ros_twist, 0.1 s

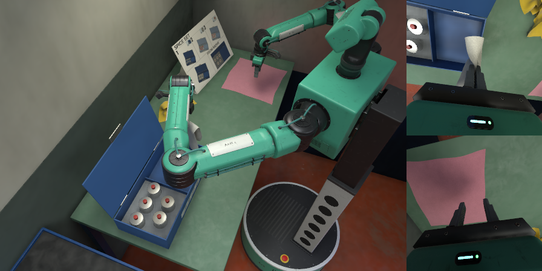R 529 -236 999, -1 0 -100, -34 94 0, 42. L 516 337 1107, 0 0 -100, 34 -94 0, 3. Base. Camera -140 946 2135, 42 -46 -78, -75 -66 -1

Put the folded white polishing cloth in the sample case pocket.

right_twist: {linear: {x: 0.000, y: 0.000, z: 0.000}, angular: {x: 0.00, y: 0.00, z: 0.00}}
right_gripper: {position: 0.042}
left_twist: {linear: {x: -0.012, y: 0.054, z: -0.061}, angular: {x: 0.00, y: 0.00, z: 0.00}}
left_gripper: {position: 0.000}
cmd_vel: {linear: {x: 0.000, y: 0.000}, angular: {z: 0.00}}
